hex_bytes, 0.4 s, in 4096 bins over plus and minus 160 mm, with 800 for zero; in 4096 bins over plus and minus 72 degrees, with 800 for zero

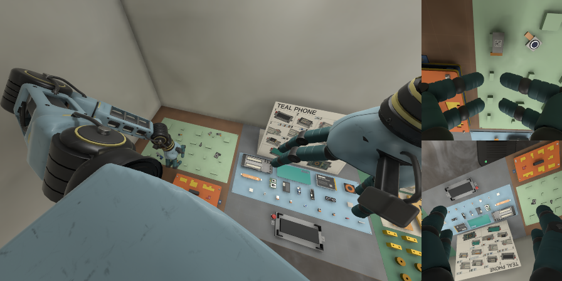R 181 230 79, 0 100 0, -80 0 60, 112, tips 19 -66 131, 19 66 131, -19 66 131, -19 -66 131. L -162 663 307, 17 98 -5, 24 0 97, 16, tips 19 16 109, 19 -16 109, -19 -16 109, -19 16 109. Base. Camera 718, 0 84 54, 100 0 0

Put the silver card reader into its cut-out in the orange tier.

80080080080080080000080080080080080080080080080080080080083B82C80E800800800DAC800800800800800800800800800800800800800800800
